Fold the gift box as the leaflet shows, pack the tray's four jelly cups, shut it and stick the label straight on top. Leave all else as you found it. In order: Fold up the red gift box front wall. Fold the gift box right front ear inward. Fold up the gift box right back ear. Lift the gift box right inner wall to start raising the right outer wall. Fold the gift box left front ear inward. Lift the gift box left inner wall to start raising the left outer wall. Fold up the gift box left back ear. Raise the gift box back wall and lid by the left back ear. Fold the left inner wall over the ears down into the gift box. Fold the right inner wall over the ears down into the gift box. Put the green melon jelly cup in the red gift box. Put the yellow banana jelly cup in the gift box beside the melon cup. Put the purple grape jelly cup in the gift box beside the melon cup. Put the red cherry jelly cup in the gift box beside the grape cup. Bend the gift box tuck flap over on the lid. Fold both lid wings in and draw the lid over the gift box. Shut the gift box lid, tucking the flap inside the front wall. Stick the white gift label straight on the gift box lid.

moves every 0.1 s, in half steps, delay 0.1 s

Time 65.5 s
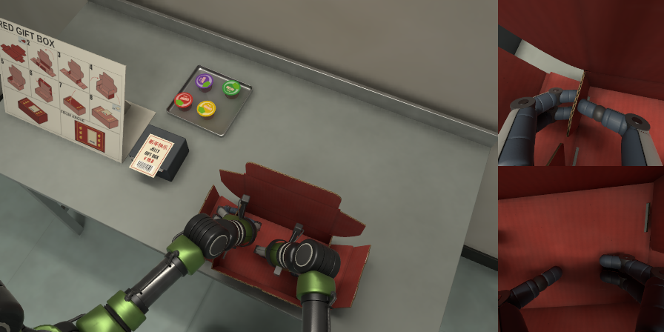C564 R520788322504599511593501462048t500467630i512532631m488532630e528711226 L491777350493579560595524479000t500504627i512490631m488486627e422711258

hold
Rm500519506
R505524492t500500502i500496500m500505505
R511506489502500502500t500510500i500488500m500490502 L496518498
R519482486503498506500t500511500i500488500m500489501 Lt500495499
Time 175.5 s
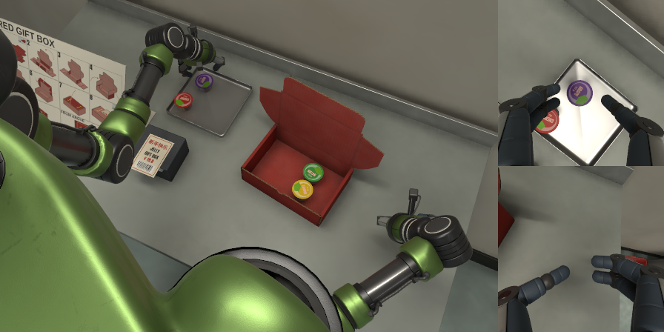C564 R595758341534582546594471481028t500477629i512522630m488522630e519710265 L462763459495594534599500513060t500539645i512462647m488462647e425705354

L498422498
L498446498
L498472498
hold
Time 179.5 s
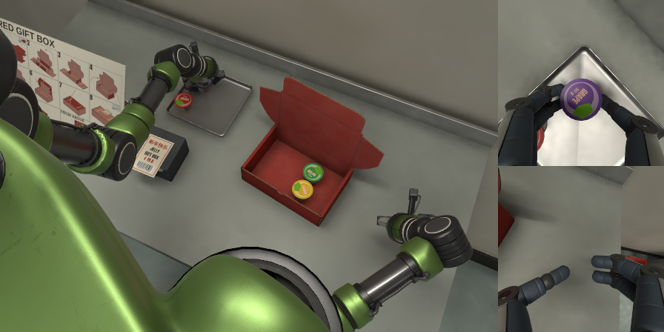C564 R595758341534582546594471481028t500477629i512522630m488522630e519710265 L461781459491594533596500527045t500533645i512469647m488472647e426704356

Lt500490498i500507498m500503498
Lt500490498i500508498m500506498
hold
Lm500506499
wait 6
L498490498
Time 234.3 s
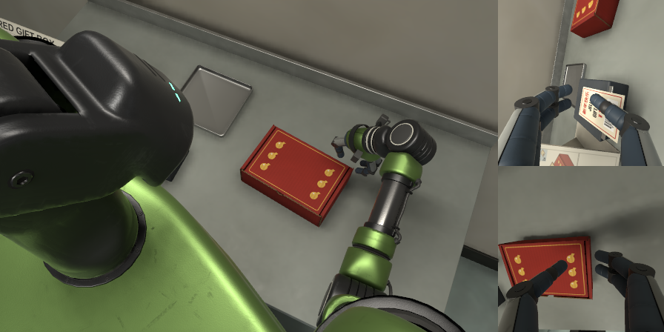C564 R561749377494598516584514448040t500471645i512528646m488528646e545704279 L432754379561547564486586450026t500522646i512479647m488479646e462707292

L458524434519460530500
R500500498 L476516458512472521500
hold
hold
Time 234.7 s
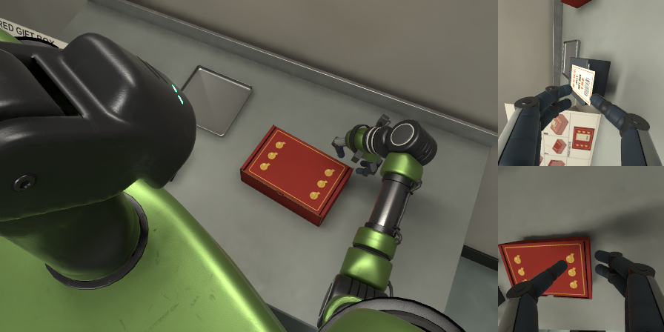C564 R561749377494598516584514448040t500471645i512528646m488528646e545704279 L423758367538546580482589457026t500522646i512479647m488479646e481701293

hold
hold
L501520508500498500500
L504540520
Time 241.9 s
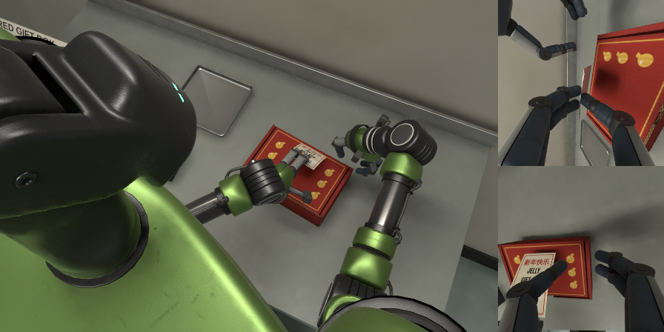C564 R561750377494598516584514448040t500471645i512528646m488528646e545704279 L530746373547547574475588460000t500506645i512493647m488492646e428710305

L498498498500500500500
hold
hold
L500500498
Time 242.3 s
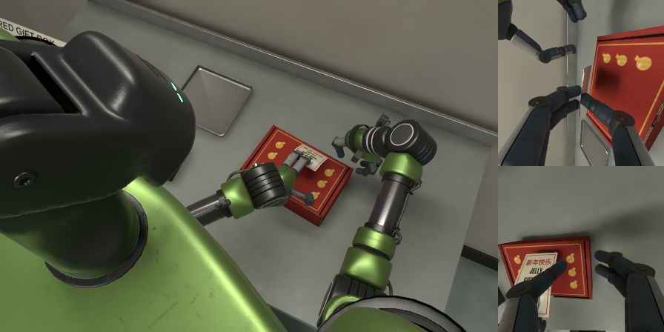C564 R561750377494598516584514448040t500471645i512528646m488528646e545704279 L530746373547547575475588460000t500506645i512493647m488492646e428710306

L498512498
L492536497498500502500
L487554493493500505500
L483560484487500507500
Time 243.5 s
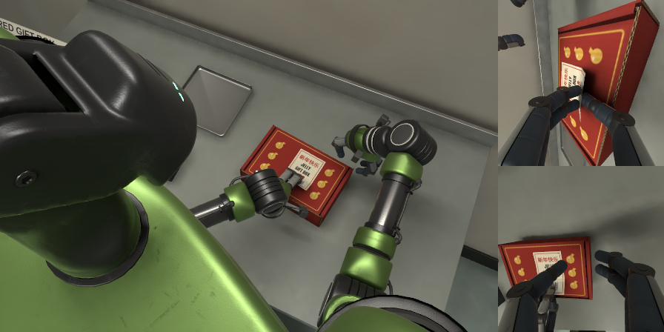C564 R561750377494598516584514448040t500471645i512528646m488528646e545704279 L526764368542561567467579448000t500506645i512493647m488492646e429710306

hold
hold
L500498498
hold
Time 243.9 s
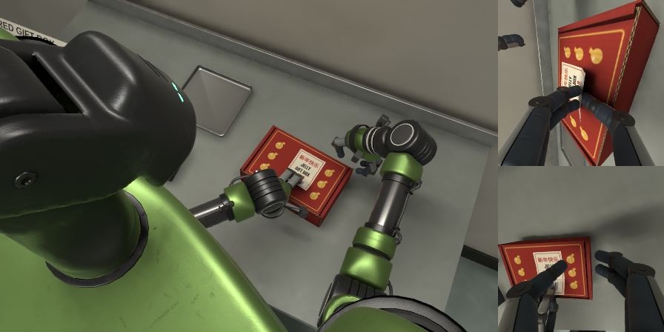C564 R561750377494598516584514448040t500471645i512528646m488528646e545704279 L526764368542561567467579448000t500506645i512493647m488492646e429710306

hold
R465514513494500497500
R429530526489500493500
R402540535485500491500
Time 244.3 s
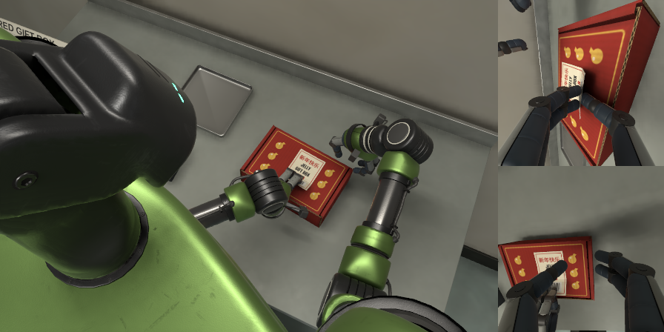C564 R558751378495599514584512447040t500471645i512528646m488528646e545704280 L526764368542561567467579448000t500506645i512493647m488492646e429710306

R398544537485502489500
R409554532487502491500
R427562526489500493500
R457556514
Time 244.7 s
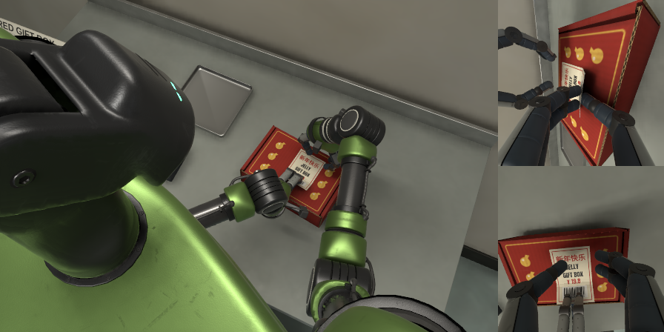C564 R541760384501600505584502446040t500471645i512528646m488528646e540702287 L526764368542561567467579448000t500506645i512493647m488492645e429710306

R480540504
R494520497 Lt500497499i500506498m500504499
R500512496
Rt500498501 L500500498
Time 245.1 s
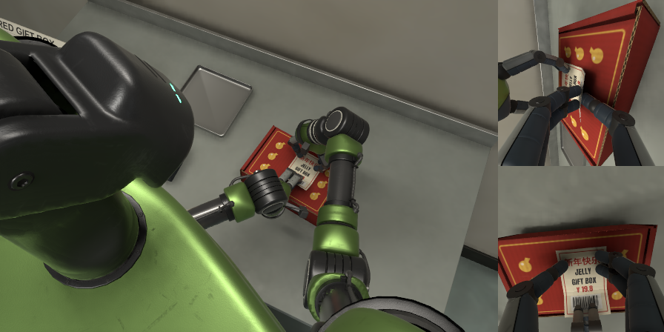C564 R537766386502600503585500447039t500472645i512528646m488529646e538700290 L526764368542561567467579448000t500507645i512493647m488492646e429710306

hold
Rm500499501
Rt500497501i500499501 Li500504498m500503499
Lt500499500i500501500m500501500
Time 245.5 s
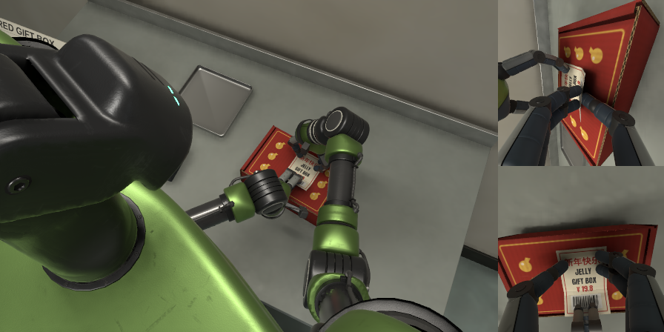C564 R537766386502600503585500447039t500473645i512529646m488529646e538700291 L526764368542561567467579448000t500507646i512493647m488493646e430710306

Lt500501500i500499500m500499500
Rt500496501m500499501 Lt500502500i500498500m500498500
Lt500504500i500496500m500496500
Lt500505500i500495500m500495500
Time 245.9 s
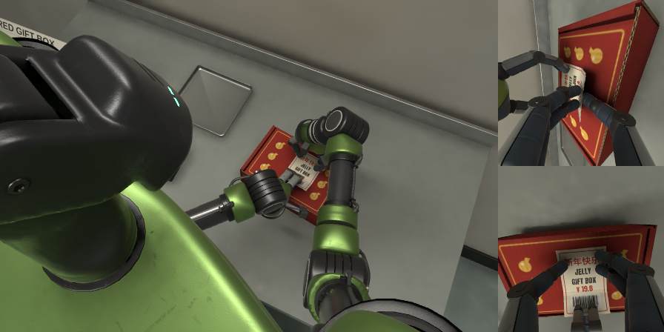C564 R537766386502600503585500447039t500472645i512528647m488528647e538700291 L526764368542561567467579448000t500508646i512492647m488491646e429710306

Rt500496501m500499501 Lt500509499i500493499m500494500
Lt500508499i500495499m500496500
Rt500496501 Lt500507500
Rt500496501 Lt500504500i500499500
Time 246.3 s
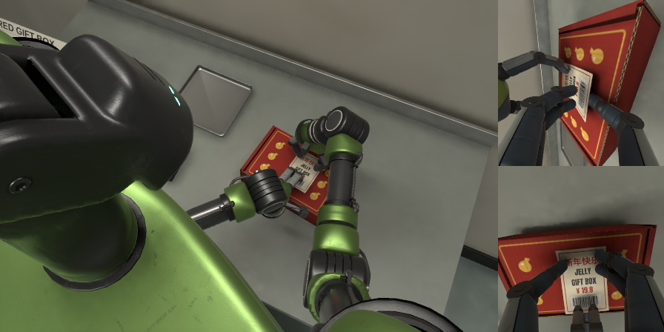C564 R537766386502600503585500447039t500471645i512528647m488528647e538700291 L526764368542561567467579448013t500516645i512485646m488486646e430710306

hold
hold
hold
L497500494
L495500493t500502501
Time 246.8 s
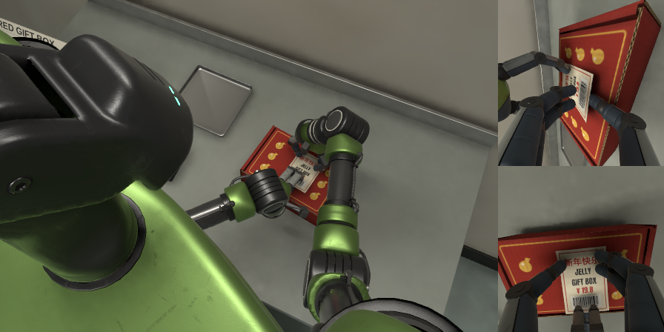C564 R537766386502600503584500446041t500470646i512528647m488528647e538700291 L526764368542561567467579448015t500517645i512485646m488485646e430711306

Rt500499500m500498500 L495500491
L493500489t500501501
L493500489
L493500489
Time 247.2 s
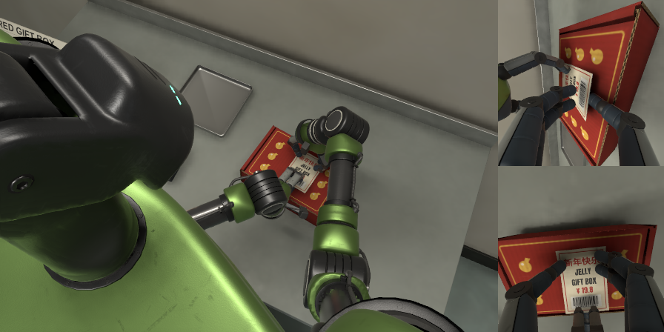C564 R537766386502600503584500447041t500469645i512528647m488528647e538700291 L526764368542561567467579448015t500518646i512485646m488485646e429710306

Rt500500501i500500499 L493500489t500501500
L491500489t500500499
Rt500501501 L491498487
Ri500500501 L489498485
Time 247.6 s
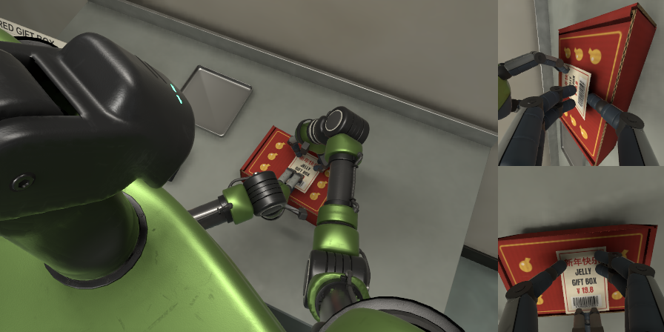C564 R537766386502600503585500447041t500470646i512527646m488528647e538700290 L526764367542561567467579448015t500517646i512485646m488485646e428710306

L486496479
L484496476t500499500
Rt500501500 L475492464
L470486453
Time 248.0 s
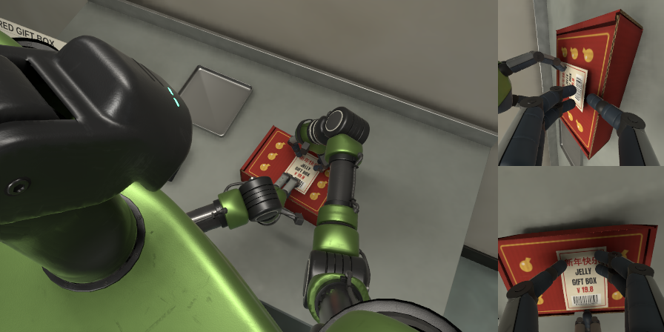C564 R537766386502600503585500447041t500470646i512528647m488528647e538700291 L523763363542561567467579448014t500517645i512485646m488485646e425710305

L475486462
hold
hold
Ri500501500
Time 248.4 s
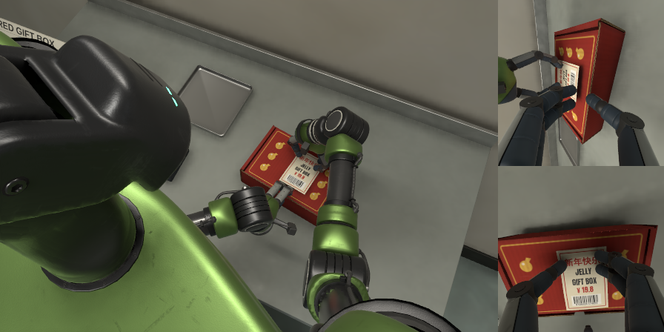C564 R537766386502600503585500447041t500470646i512528647m488528647e538700291 L519761357542561567467579448014t500516645i512485646m488485646e419708304

hold
Rt500502500m500497500
hold
hold
Rt500502499 L502502500
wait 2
Ri500501500 L500500500
Rt500501500
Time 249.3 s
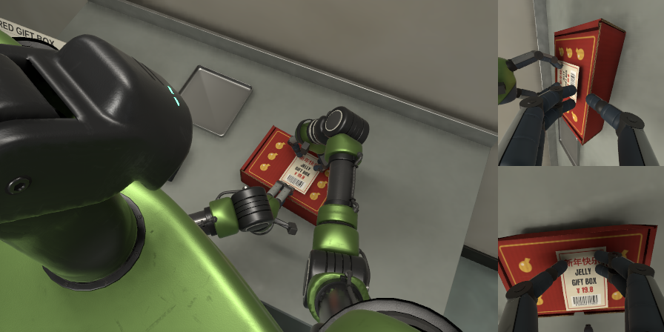C564 R537766386502600503584500447039t500471645i512527646m488528646e538700291 L519761358542561567467579448014t500516645i512485646m488485646e419708305

hold
R503506492 L482492502t500509500i500491500m500491500
R503494486t500501501 L449480507t500518500i500483500m500482500
R495488471 L421470513t500524500i500476500m500476500
R476488450 L406464514t500520500i500480500m500479500
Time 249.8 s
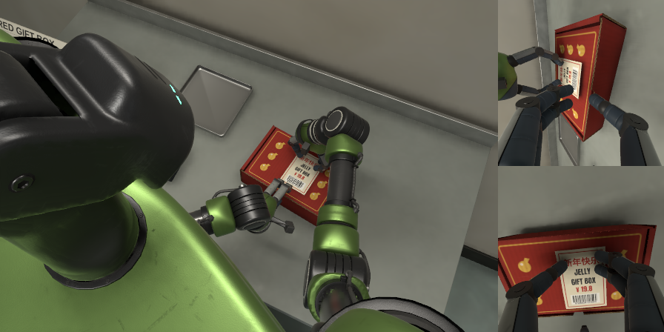C564 R537766386502600503585500447038t500472645i512528646m488526646e538700290 L516760358542562567467579448029t500524645i512477647m488478646e417708303

R469496445t500499500m500501500 L404462514i500487500m500487500
R478512458m500502500 L405462512
R490518481 L404462514
R498514496 L406464516
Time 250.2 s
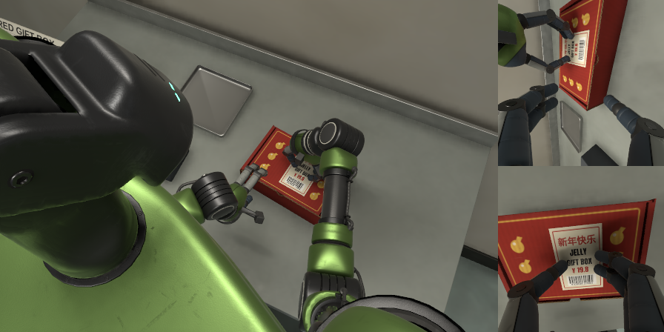C564 R533765378502600503584500447039t500471646i512528646m488526647e536704281 L499754361542562566467579448068t500543645i512458647m488458646e406702291

L425472513
L457484508
R500504496
R499494494t500499500i500500501
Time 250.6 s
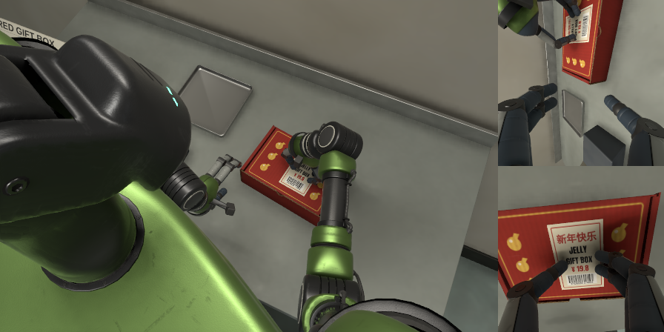C564 R533766377502600503584500447039t500472645i512528646m488528646e536704281 L485748364542562566467579448069t500544645i512457647m488457646e405696276

R490488479 L500500500
R474488455t500499500i500499500
R469498447
R477512460
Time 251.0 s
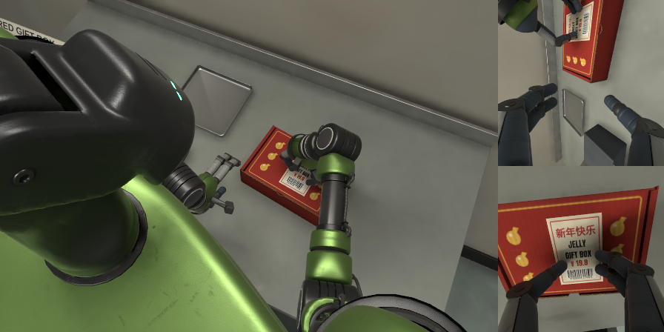C564 R531765374502600503585500447040t500471645i512528647m488528646e535706277 L485748364542562567467579448069t500544645i512457647m488457646e406696276

R490518481
hold
R500508500
hold
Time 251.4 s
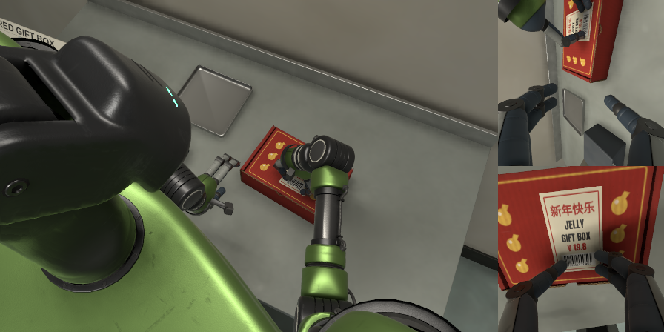C564 R528766369502600503584500447040t500471645i512528646m488528646e534707273 L485748364542561567467579448069t500544645i512457647m488457646e405696276

hold
R500508498
hold
Rt500500501
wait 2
R509474495t500489500i500510500m500509500
R521442488502500500500t500480500i500519500m500518500
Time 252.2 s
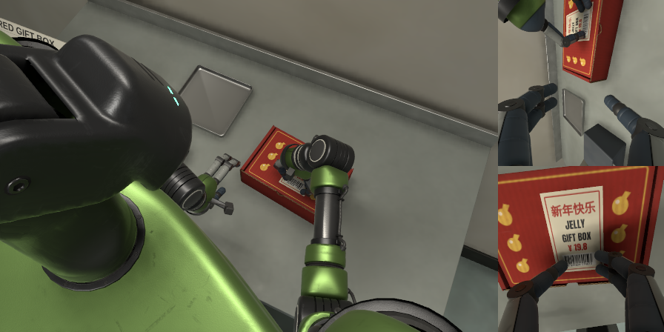C564 R528766369502600503585500447040t500471646i512528646m488529646e534707273 L485748364542561567467579448069t500544645i512457647m488457646e406696276

R546426480508500503500t500484499i500515500m500515500
R567434466511500507500t500493500i500507500m500507500
R582444459513500507500
R586448458511500507500t500502500
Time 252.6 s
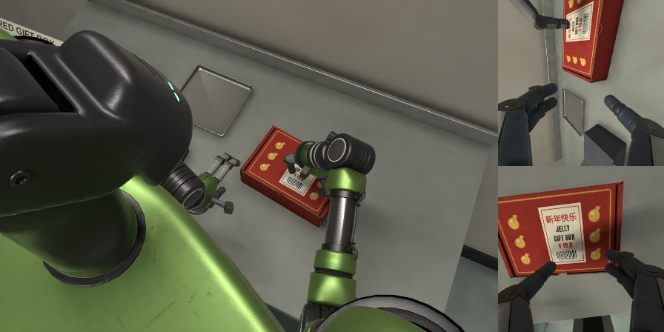C564 R537755366499600508584505447072t500454646i512543647m488543647e535709269 L485748364542562567467579448069t500544645i512457647m488457646e406696276

R588450460511500507500
R582454461511498507500t500501500
R555468473
R525484486
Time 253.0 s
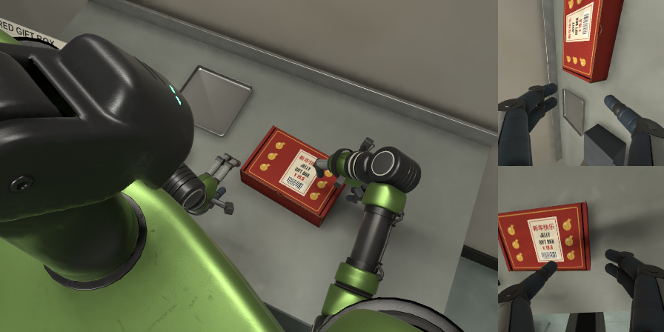C564 R552746359494599516584513448070t500456646i512543647m488543647e538710263 L485748364542561567467579448069t500544645i512457647m488457646e406696276

R507496495500500500500
hold
hold
hold
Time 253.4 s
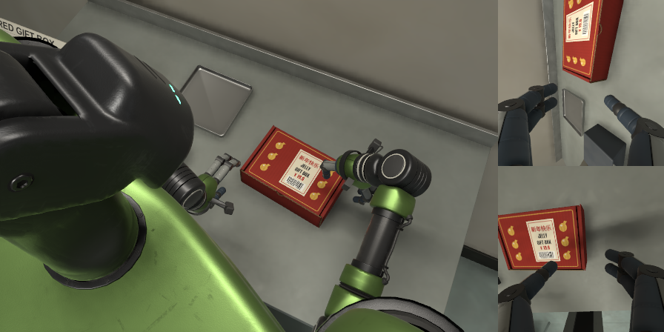C564 R554745358494598516584514448070t500456646i512543647m488543647e538710262 L485748364542562567467579448069t500544645i512457647m488457646e405696276

hold
hold
R500500498
hold
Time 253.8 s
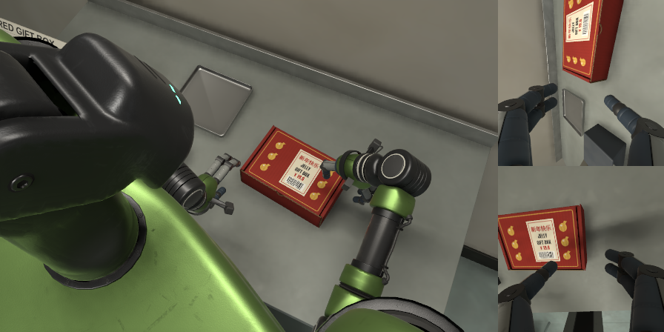C564 R554745358494598516584514448070t500456646i512543647m488543647e538710262 L485748364542562567467579448069t500544645i512457647m488457646e405696276

hold
hold
hold
hold
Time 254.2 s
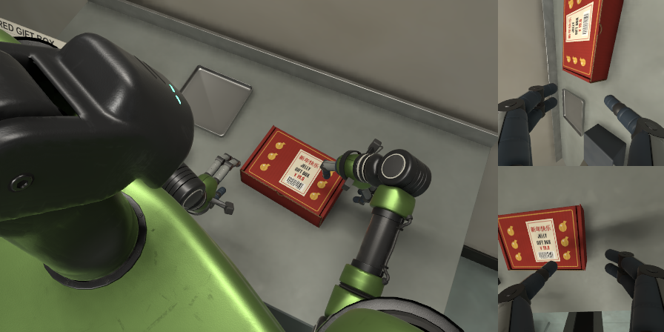C564 R554745358494599516584514448070t500456646i512543647m488543647e538710262 L485748364542562567467579448069t500544645i512457647m488457646e406696276

done
